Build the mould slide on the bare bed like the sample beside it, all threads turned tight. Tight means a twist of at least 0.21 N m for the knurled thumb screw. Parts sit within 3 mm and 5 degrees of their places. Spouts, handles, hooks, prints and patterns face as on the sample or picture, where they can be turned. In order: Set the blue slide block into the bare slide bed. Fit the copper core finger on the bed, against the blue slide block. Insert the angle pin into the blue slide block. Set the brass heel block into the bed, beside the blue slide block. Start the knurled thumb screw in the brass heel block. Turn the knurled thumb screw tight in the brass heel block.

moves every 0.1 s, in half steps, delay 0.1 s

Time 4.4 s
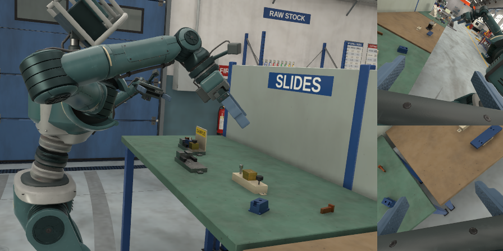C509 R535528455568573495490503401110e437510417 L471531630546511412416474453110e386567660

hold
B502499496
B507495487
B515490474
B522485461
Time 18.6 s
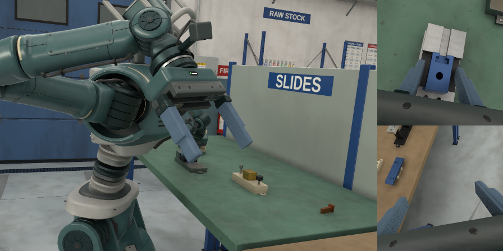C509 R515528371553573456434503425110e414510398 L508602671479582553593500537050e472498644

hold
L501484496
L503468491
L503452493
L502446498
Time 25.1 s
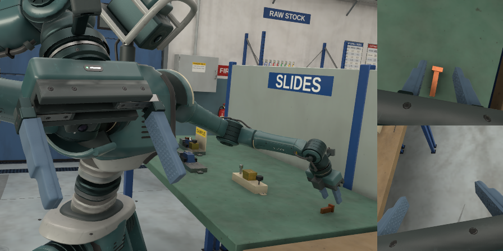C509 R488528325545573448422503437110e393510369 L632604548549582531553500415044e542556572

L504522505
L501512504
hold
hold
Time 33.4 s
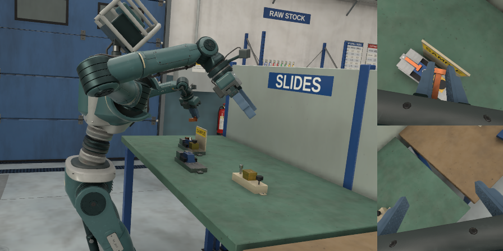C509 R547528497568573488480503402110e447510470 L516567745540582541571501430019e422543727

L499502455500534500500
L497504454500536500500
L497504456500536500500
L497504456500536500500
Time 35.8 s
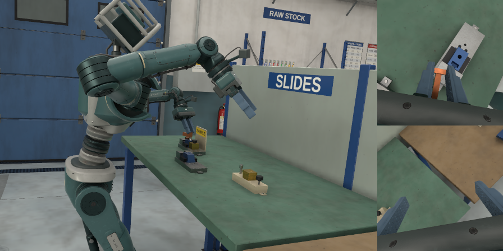C509 R547528497568573488480503402110e447510470 L509579686539582457426500433019e415546727

L492528457500534500500
L491536459500534500500
L490542462500532500500
L493542472500524500500
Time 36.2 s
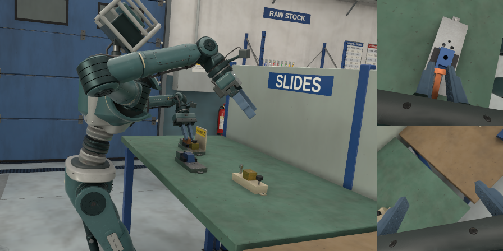C509 R547528497568573488480503402110e447510470 L507586676527582449411500455019e420551725

L495538483500514500500
L498522493
hold
hold
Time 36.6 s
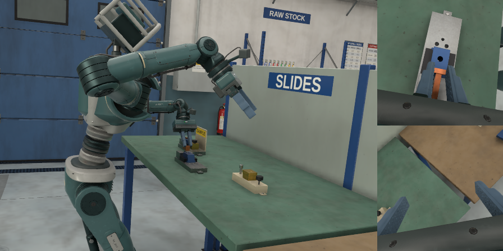C509 R547528497568573488480503402110e447510470 L507593673522581446407500463019e422555723

hold
L503506499
L503512499499500502500
L501514498
L501510498
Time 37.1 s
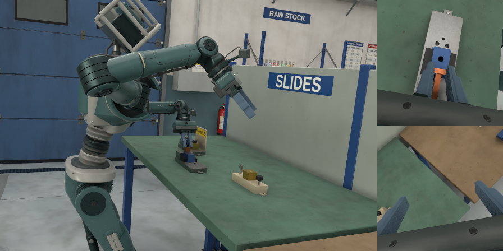C509 R547528497568573488480503402110e447510470 L507594673521581446407499463019e423556723

hold
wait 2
L498504499
L498500499
hold
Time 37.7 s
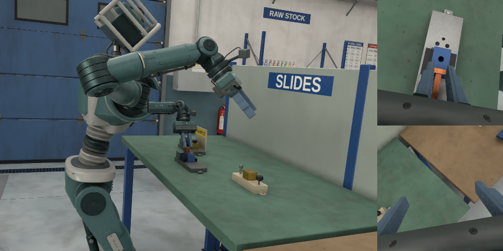C509 R547528497568573488480503402110e447510470 L507594673522581446407500463019e423556723

L500504500500500500500
L500506500
L500506500
hold
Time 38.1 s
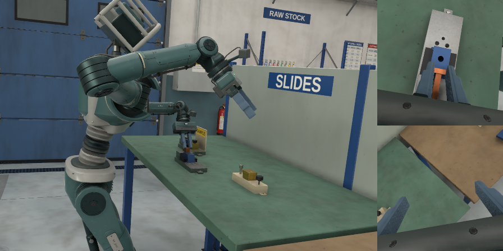C509 R547528497568573488480503402110e447510470 L507595673521581446407500463019e422556723

hold
hold
L500504500
L500510500
L500514500
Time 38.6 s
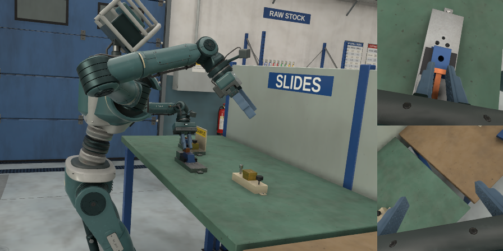C509 R547528497568573488480503402110e447510470 L507596673521581446407500463019e422556723

L499512502
hold
hold
L500504500500500500517
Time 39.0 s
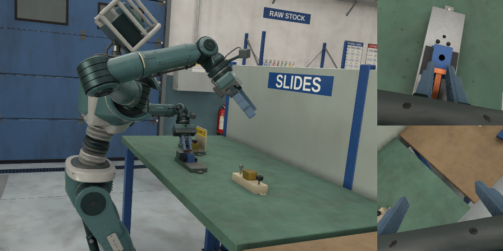C509 R547528497568573488480503402110e447510470 L507598673522581446407500463019e422557722

hold
hold
hold
hold
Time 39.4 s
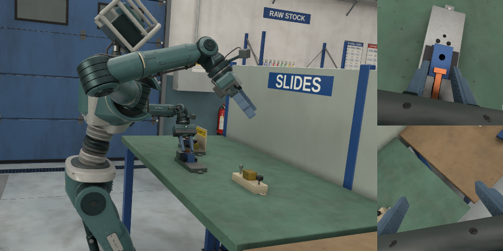C509 R547528497568573488480503402110e447510470 L507599673522581446407500463036e422557722

hold
R510508519500494500500 L497478509500498500500
R522520540501484498460 L490458522500496500500
R533532563501476498460 L477450547500488500500
R539538580503470499460 L463450567500478500500
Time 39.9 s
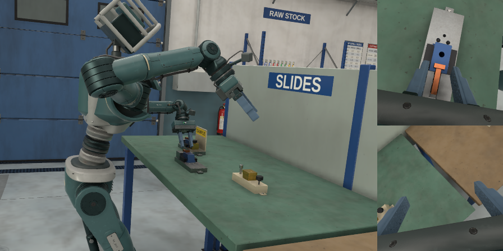C509 R551531503569572494488503401103e449510470 L505593676523581446408500460036e420555723

R540540591503468497460 L456452582500470500500
R538542595503466497460 L452458587500468500500
R536544594501466496460 L449462588500468500500
R534544595501466496464 L451466589499468502500
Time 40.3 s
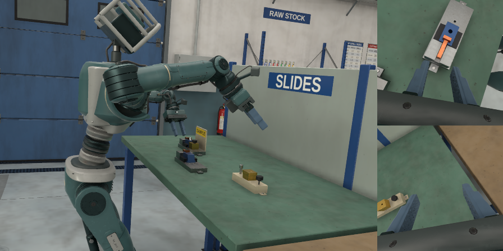C509 R559540523569571512513505401067e462513469 L495583695535581453419500441036e403541727

R527546597503466499500 L451470589500468500500
R525546596503466499500 L455478584500470500500
R521546597501466496500 L465494562500478500500
R518546598501466496500 L479506539500486500500
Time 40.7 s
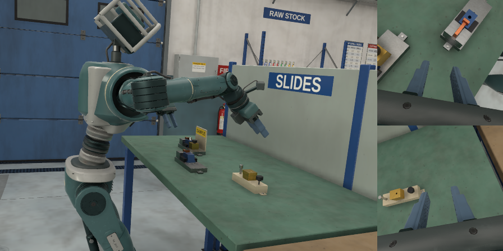C509 R565550544565570530538505407036e478518471 L485577713544581462435500424036e388521724

R514546598501466496500 L491508520
R512546598501466498500
R508546596501466498500
R503548597501466496500
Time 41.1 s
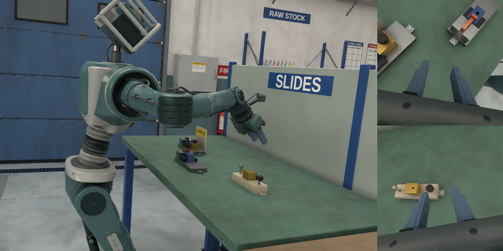C509 R569560566556569546560505420036e494527477 L483578717546581464438500422036e386517723

R497548597501466496500e555542541
R495548598501466496500e555538547
R493546595501468496500
R489548596501470496500
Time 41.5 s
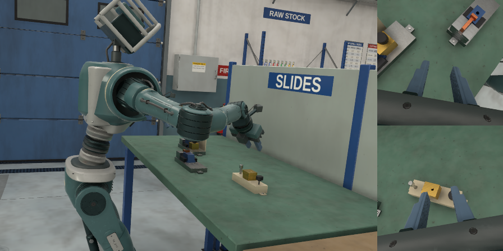C509 R568571587544567560579503438036e507536486 L483578716546581464438500422036e386517723

R485550595501470496500
R484550592501470496500
R482552587501470496500
R481550578501474496500
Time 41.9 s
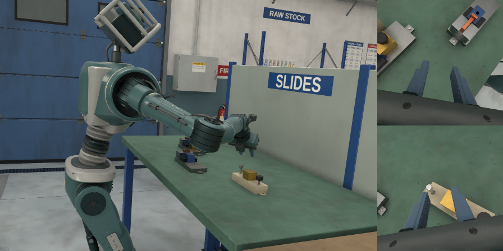C509 R565582608531565569591502458036e517546499 L483578716546581464438500422036e386517723

R486546552501482496500
R492536529501490498500
R496520511
hold
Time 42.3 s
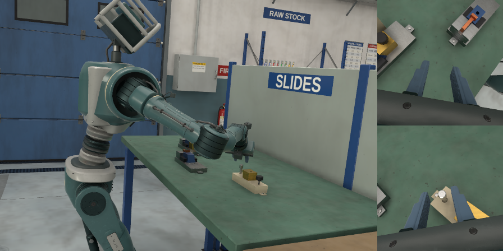C509 R562591618523564573595500469036e521553509 L483578716546581464438500422036e386517723

hold
R501500498
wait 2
R504512506
R509524512e506504513
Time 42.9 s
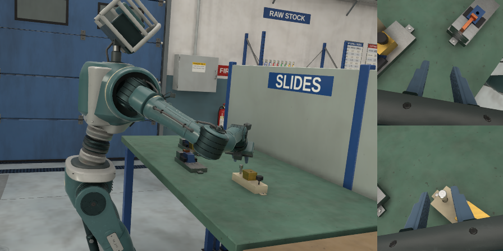C509 R563592618524564573595500469036e521553509 L483578716546581464438500422036e386517723

R505528515
R504524512
R502514505
R501504503
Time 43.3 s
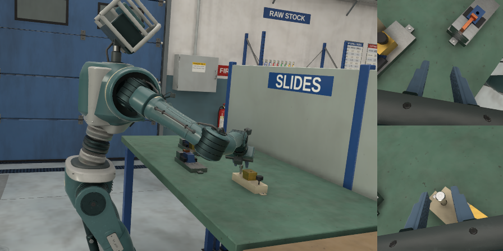C509 R564597620524565573595500469036e522555512 L483578716546581464438500422036e386517723

hold
R500500500500500500464
hold
hold
hold
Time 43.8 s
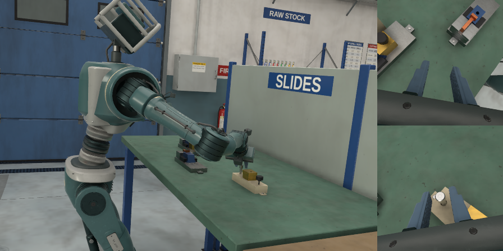C509 R564597621524564573595500469025e522555512 L483578716546581464438500422036e386517723

hold
hold
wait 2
R500482500
R500462500
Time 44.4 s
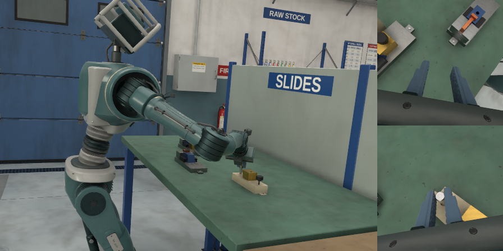C509 R564597621524564573595500469015e522555512 L483578716546581464438500422036e386517723

R497450503
R490450509498498499500
R472458526496492499500
R451466546494484498500
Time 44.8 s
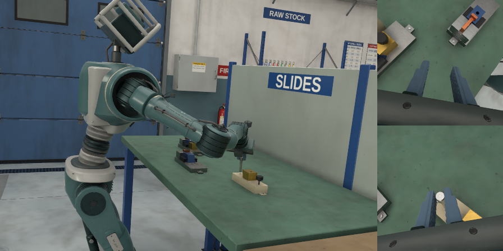C509 R563588621523565572595500469015e523552512 L483578716546581464438500422036e386517723

R436476560490478499500
R430482566490476499500
R426486569490476499500
R426490569490476499500e522490568
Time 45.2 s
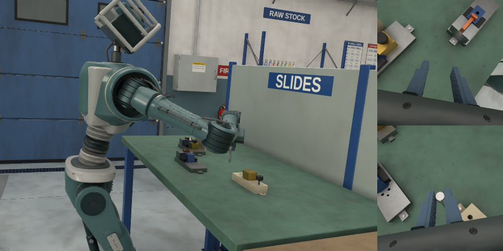C509 R550582633514569571599497484015e527551521 L483578716546581464438500422036e386517723

R426492569490474499500
R426492569490474499500
R424494568491474501500
R425496567491474501500
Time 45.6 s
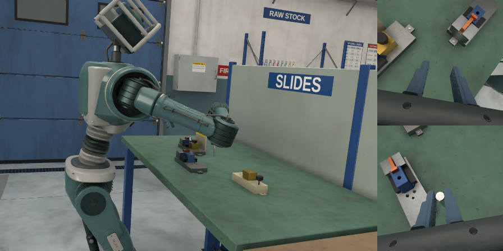C509 R534581649501574567600495503015e532549538 L483578716546581464438500422036e386517723

R427498567489472500500
R427500567489472500500
R428504564491474501500
R435508555491478501500
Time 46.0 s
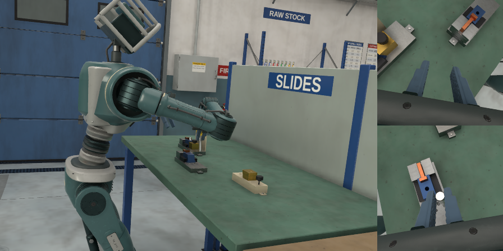C509 R518580664488579559597497524015e532547557 L483578716546581464438500422036e386517723

R456514539493484502500
R474518525497490501500
R488514509
R497504501500498500500
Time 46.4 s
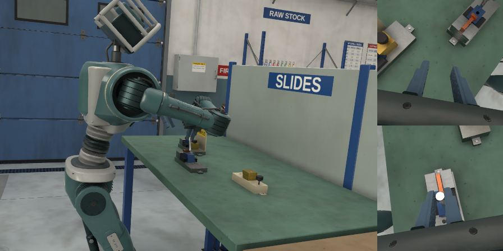C509 R508583673479582553593500537015e528547570 L483578716546581464438500422036e386517723

hold
hold
R501508498
R501516496
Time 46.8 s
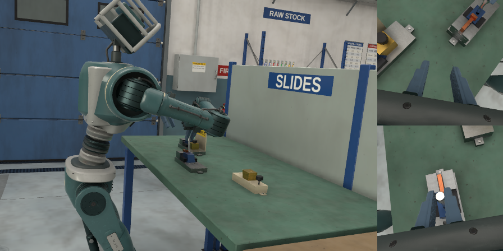C509 R507584673479582553593500537015e528547570 L483578716546581464438500422036e386517723

R502522494
R502522494
R503528492
R503532491
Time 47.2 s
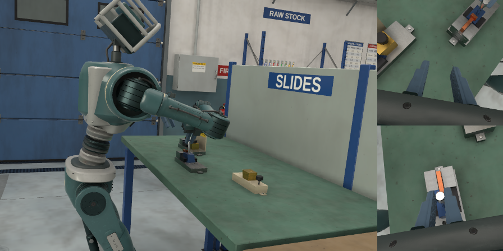C509 R507588672479582553593500537015e528550569 L483578716546581464438500422036e386517723

R503534491
R503534492
R504528495
R501518496
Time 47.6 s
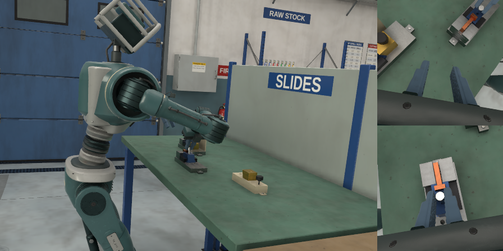C509 R508595670479582553593500537015e527553567 L483578716546581464438500422036e386517723

R501508498
hold
hold
R500504500499500502514
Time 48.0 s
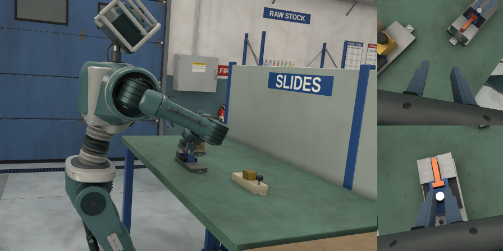C509 R508597670479582553593500537015e527554566 L483578716546581464438500422036e386517723

hold
hold
hold
hold
hold
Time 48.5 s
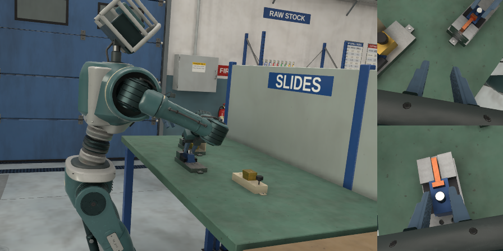C509 R508598670478582553593500537029e527555566 L483578716546581464438500422036e386517723

R502482494
R507464486
R521458471
R535464457502500501531
R551474442
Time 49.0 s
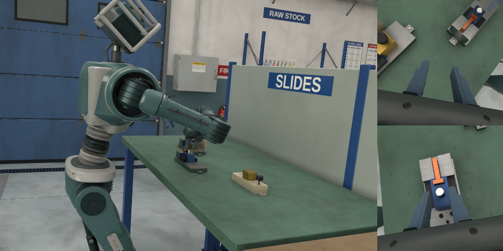C509 R511592667478582553593500537029e529552563 L483578716546581464438500422036e386517723

R561484431502500501500
R567490426502500501500
R569494427501500503500
R568498429503500503500
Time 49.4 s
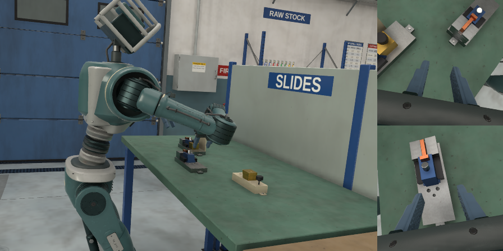C509 R523588652479581555593500537059e532550548 L483578716546581464438500422036e386517723

R569500427
R569500427502500501500
R568502429502500501500
R568504429504500501500
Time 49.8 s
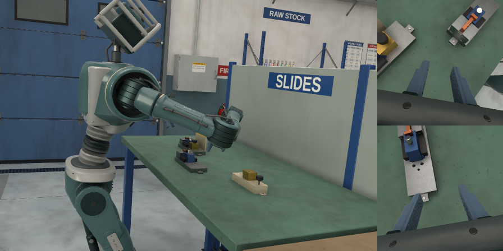C509 R538587636477580556593500537060e531550533 L483578716546581464438500422036e386517723

R569506427
R569508427502500501500
R568508429502500501500
R567512431502500501500
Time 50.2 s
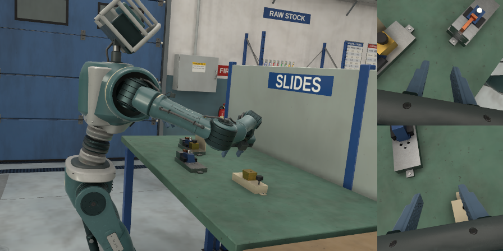C509 R553588620477578558593500537060e528549524 L483578716546581464438500422036e386517723

R567516433502500501500
R556522444502500501500
R541526462502502501500
R521532484
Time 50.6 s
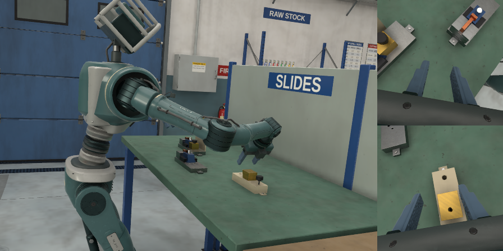C509 R567591606476577559593500537060e527549520 L483578716546581464438500422036e386517723

R506536502500500500500
R499536510
R497530509
R498518506
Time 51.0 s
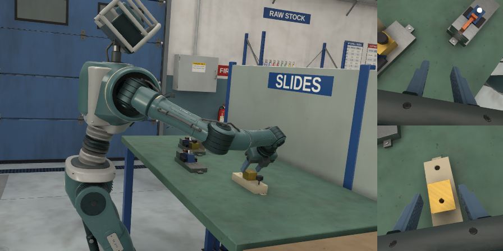C509 R570599605476576560593500537060e527552522 L483578716546581464438500422036e386517723

hold
hold
hold
R500500500500500500460
R500500500500500500460
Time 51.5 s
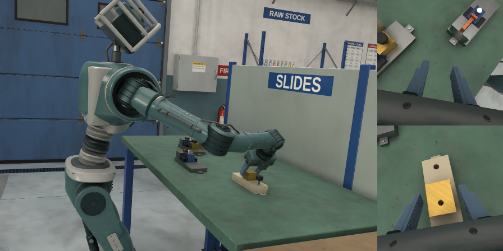C509 R569601605476577560593500537060e527553523 L483578716546581464438500422036e386517723

R500500500500500500460
R499500502500500500460
R500500500500500500460
hold
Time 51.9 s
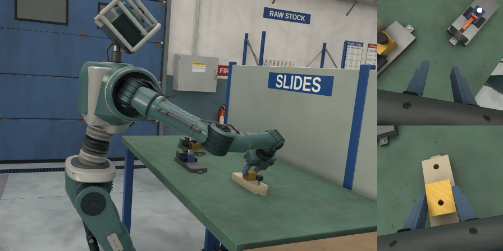C509 R569601605476577560593500537040e527553523 L483578716546581464438500422036e386517723

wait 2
R499480502
R496462505
R481452519
R463458533 L498500499500498500500
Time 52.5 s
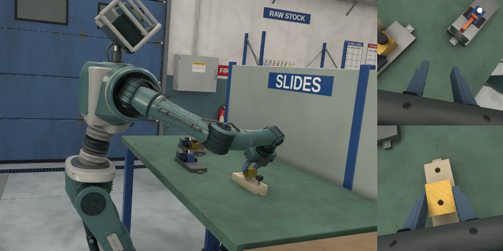C509 R569597606476577560593500537040e527552522 L483578716546581464438500422036e386517723

R443472552
R430484566
R423492572e505502517
R424496570e506502524
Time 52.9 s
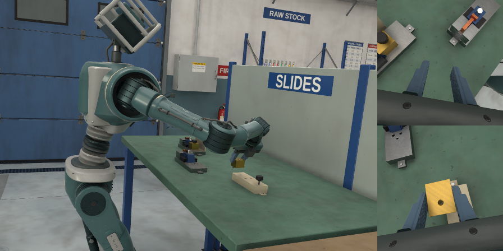C509 R555592618476577560593500537040e527551522 L483578716546581464438500421036e385516723

R424498568e506506530
R424500570e506508536
R424502570
R424504570
